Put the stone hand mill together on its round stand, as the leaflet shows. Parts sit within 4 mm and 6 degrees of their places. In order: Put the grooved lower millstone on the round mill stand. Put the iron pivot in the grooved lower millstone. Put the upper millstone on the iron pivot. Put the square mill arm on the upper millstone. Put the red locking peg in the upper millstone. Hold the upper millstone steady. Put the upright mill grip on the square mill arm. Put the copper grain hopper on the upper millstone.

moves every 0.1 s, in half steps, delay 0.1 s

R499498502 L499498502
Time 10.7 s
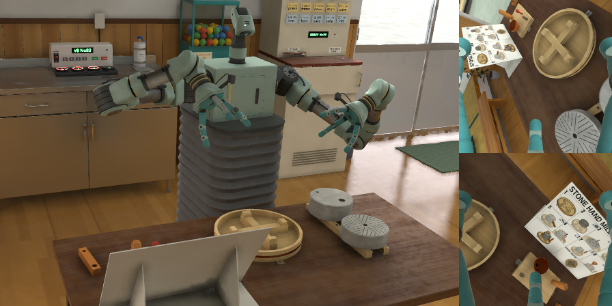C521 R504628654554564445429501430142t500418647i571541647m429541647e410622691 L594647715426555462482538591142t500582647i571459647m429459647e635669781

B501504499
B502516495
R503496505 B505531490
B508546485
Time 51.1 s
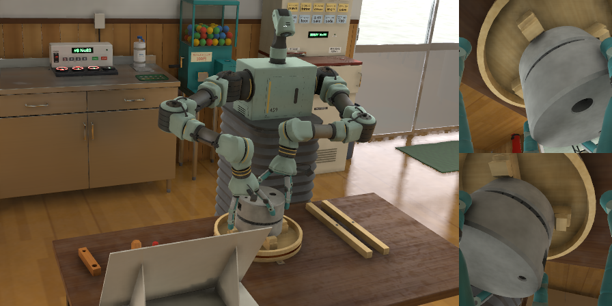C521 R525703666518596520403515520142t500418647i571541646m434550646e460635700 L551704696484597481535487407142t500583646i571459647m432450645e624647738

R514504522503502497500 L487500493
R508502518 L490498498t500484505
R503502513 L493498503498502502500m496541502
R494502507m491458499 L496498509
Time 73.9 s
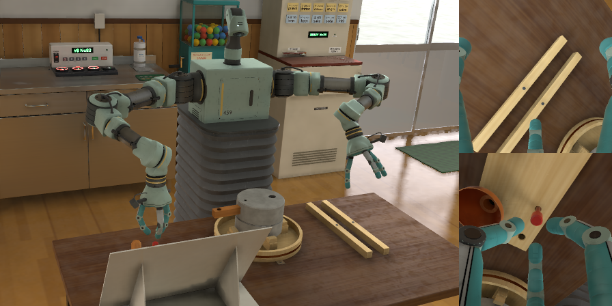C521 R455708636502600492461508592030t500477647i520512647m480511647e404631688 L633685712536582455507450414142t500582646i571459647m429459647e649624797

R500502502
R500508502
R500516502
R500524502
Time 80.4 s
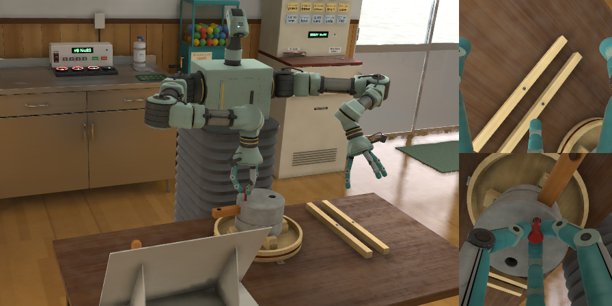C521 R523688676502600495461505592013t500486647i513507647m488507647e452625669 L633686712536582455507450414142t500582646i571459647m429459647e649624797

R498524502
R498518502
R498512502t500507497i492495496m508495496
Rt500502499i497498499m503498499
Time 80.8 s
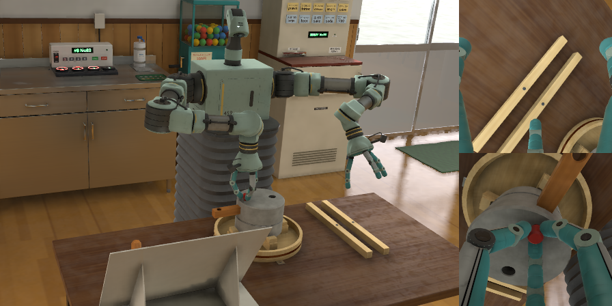C521 R523693676502600495461506592013t500486647i513507647m487507647e453627669 L633686712536582455507450414142t500582646i571459647m429459647e649624797

Rt500499500i501500500m499500500
Rt500498500i502501500m498501500
Rt500497500i503502500m497502500
Rt500496500i504502500m496502500
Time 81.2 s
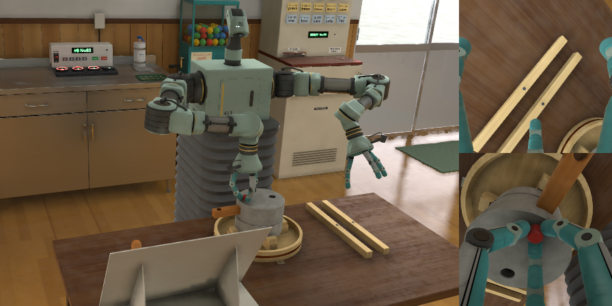C521 R523693676502600495461506592017t500483647i514508647m486508647e453627669 L633686712536582455507450414142t500582646i571459647m429459647e649624797

Rt500492500i509505500m491505500
Ri509506500m491506500
Ri508505500m492505500
Ri505504500m494504500
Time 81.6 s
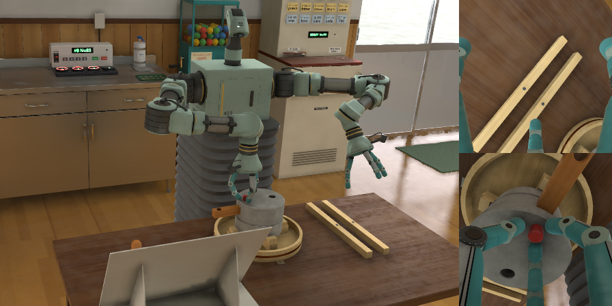C521 R523693676502600495461506592033t500476647i522512646m478512647e453627669 L633686712536582455507450414142t500582646i571459647m429459647e649624797

hold
Ri502501500m498501500
Ri498498500m500501500
Ri497498500m501500500
hold
Ri498499500m502499500
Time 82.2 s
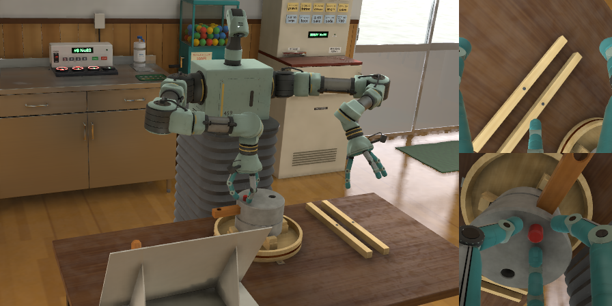C521 R523693676502600495461505592037t500475647i524513647m476514646e453627669 L633685712536582455507450414142t500582646i571459647m429459647e649624797

Ri497499500m503498500
R498494502
R500488502i497498500
R496478499498500500500
R489466495494500499500i499499500
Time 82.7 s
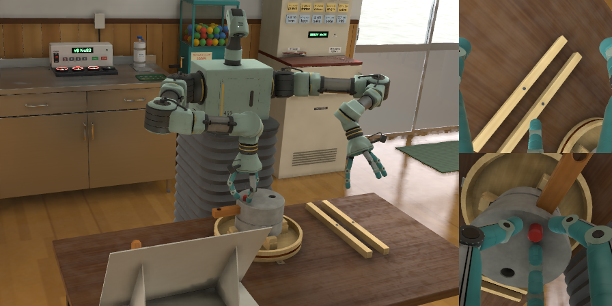C521 R523692676502600495461506592034t500475647i521512647m478513646e453627669 L633686712536582455507450414142t500582646i571459647m429459647e649624797

R471462483487502495500t500494500i506503500m495503501
R450466468476504488500
R428480449467508484500m496502500
R406496434457510480500
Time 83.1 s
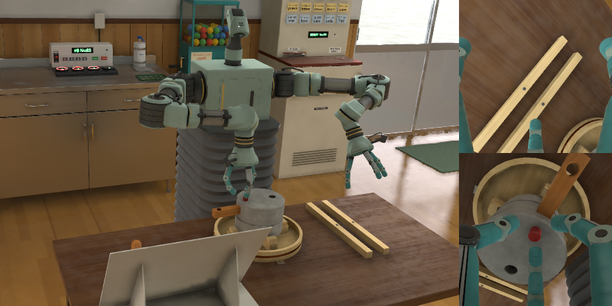C521 R518687671507598484463517591044t500470647i526515647m474515647e444623671 L633686712536582455507450414142t500582646i571459647m429459647e649624797

R392508424455510482500i501501500
R387514419454512485500
R388514417459512491500
R388516417466514494500e395518548
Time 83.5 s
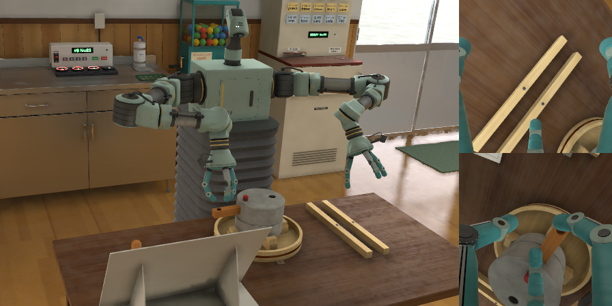C521 R501688657514591460471542586045t500469647i527515647m474515646e423626677 L633685712536582455507450414142t500582646i571459647m429459647e649624797

R390514416476514499500
R388514415483514502500
R388514413489514504500
R388514413493514505500
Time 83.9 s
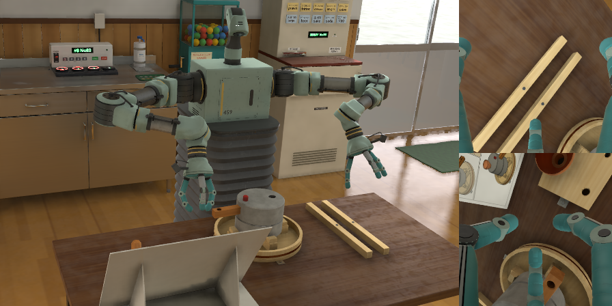C521 R483691643510585449478552582046t500469647i527516647m474515646e408628685 L633685712536582455507450414142t500582646i571459647m429459647e649624797

R388512413497514503500
R388514413500512502500
R388512413506512501500e468498525
R388512413515512499500
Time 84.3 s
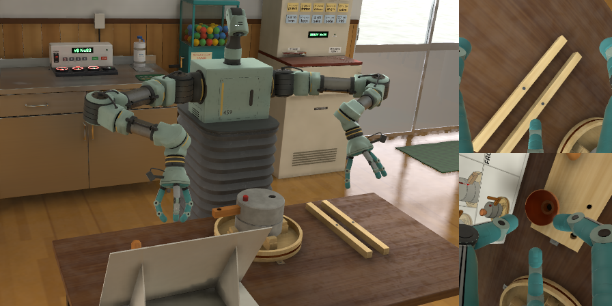C521 R465694628505585448483552584046t500469647i527516647m474515646e400630691 L633685712536582455507450414142t500582646i571459647m429459647e649624797

R394510416523512499500
R403508421527510498500
R422506435527506498500
R443502452521504497500
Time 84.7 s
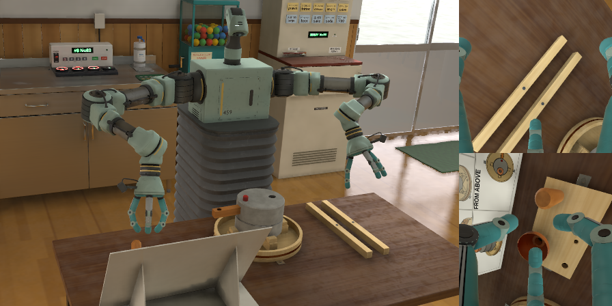C521 R448696615503592460488540591046t500469647i527516647m474515646e400629691 L633685712536582455507450414142t500582646i571459647m429459647e649624797

R465500474513502497500
R482498488506502499500
R494498499
hold
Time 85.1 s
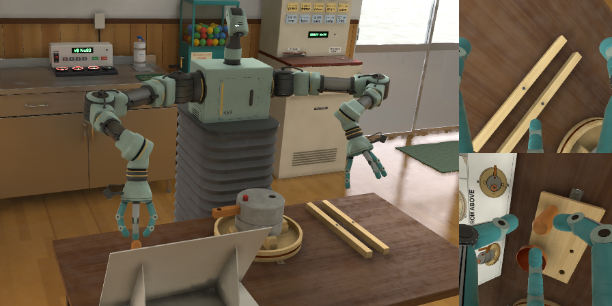C521 R444697611504594466490534594046t500469647i527516647m474515646e402629689 L633685712536582455507450414142t500582646i571459647m429459647e649624797

hold
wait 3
R501496504
hold
hold
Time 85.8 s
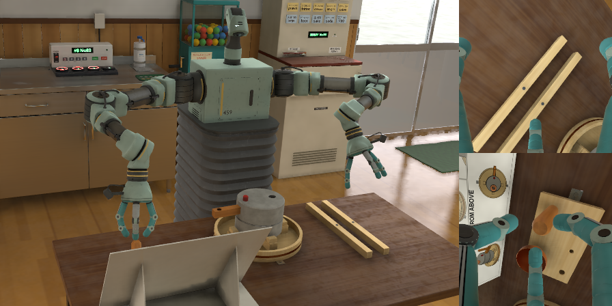C521 R444697612503594466490534594046t500469647i527516647m474515646e402629689 L633685712536582455507450414142t500582646i571459647m429459647e649624797

hold
R500500502
R500504502
R500516502
R502526502
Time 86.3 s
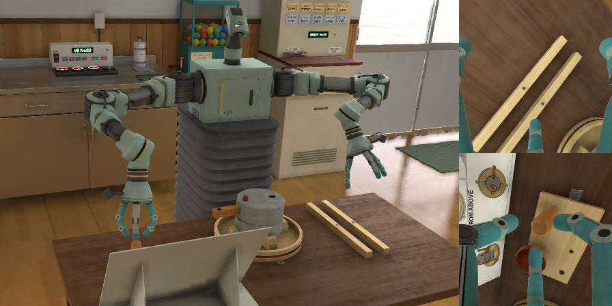C521 R444697611503594466490534593046t500469647i527516647m474515646e402629689 L633685712536582455507450414142t500582646i571459647m429459647e649624797

R502536502
R502542502
R502542502
R502538502t500505500i496498500m503498500
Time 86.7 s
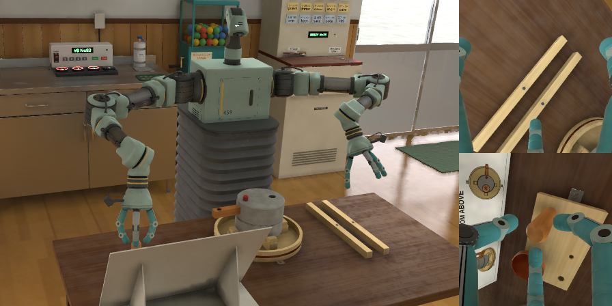C521 R444704611503594466490534594046t500469647i527516647m474515646e403632688 L633685712536582455507450414142t500582646i571459647m429459647e649624797

R502530502t500506500i495497500m504498500
R500520502t500506500i495497500m504498500
Rt500506500i495497500m504498500
Rt500506500i495497500m504498500
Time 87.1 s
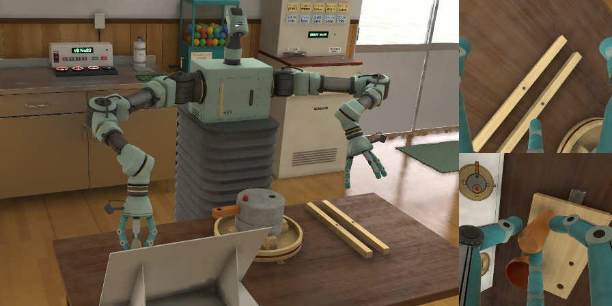C521 R444709611503594466490534594034t500476647i522512647m478513646e404634688 L633685712536582455507450414142t500582646i571459647m429459647e649624797

Rt500506500i495497500m504498500
Rt500506499i495497499m504498500
Rt500506499i495497499m504497500
Rt500503498i496498498m503498498
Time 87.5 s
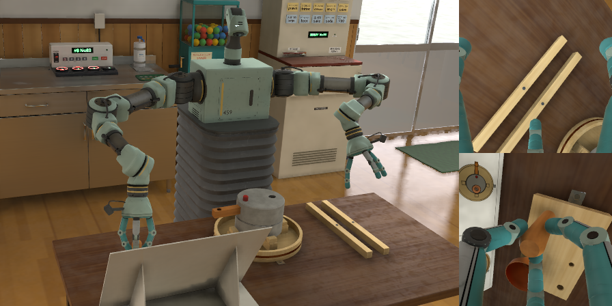C521 R444709611503594466490534593025t500482647i518510647m480512647e404634688 L633685712536582455507450414142t500582646i571459647m429459647e649624797

Rt500505497i492495496m508495496
Rt500509496i488493494m512493494
hold
Rm511494495
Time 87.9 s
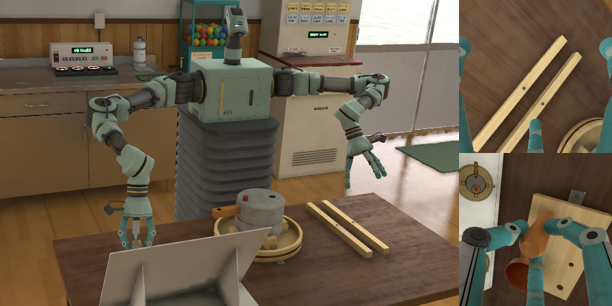C521 R444709611503594466490534594023t500483646i517510646m481511646e404634688 L633685712536582455507450414142t500582646i571459647m429459647e649624797

R502494502
R502490502
R502480502
R500468502
R500452502
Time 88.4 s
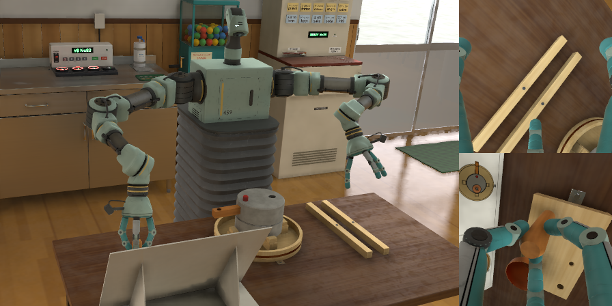C521 R444708611503594466490534594023t500483646i517510646m481511646e404633688 L633685712536582455507450414142t500582646i571459647m429459647e649624797

R500438502
R505428507
R511422513
R525422526
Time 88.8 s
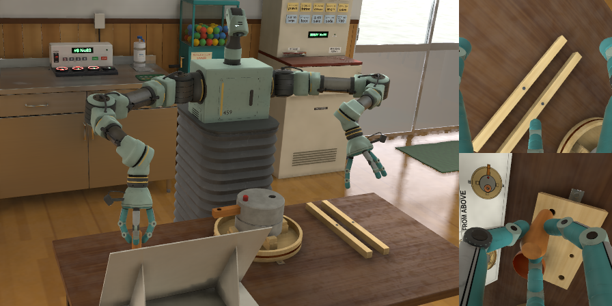C521 R444698612504594466490534593022t500483646i517510646m481511646e402629689 L633685712536582455507450414142t500582646i571459647m429459647e649624797

R542428542e500466502
R559434558502500498500t500507497i489494495m512495495
R574440570
R583444578504500499500
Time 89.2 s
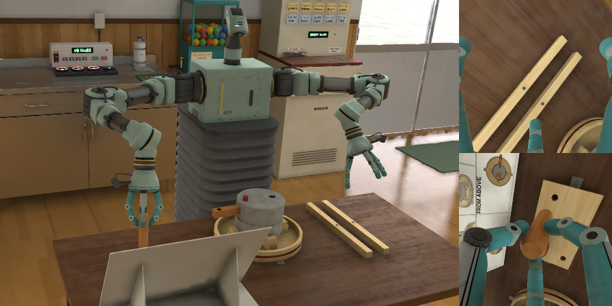C521 R451687618504594466490534594022t500483646i517510646m481511646e401624690 L633685712536582456507450414142t500582646i571459647m429459647e649624797

R586448581504500501500
R586450583504500501500
R586452583504500501500
R587458585
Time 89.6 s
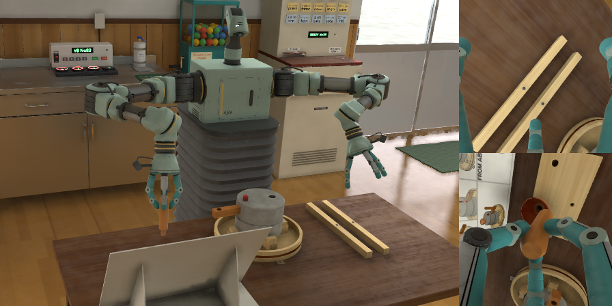C521 R465679631504595468490532594022t500483646i517510646m481511646e404621688 L633685712536582455507450414142t500582646i571459647m429459647e649624797

R589468586504500501500
R591478588504500501500
R591488588
R591494588504500499500e568484462
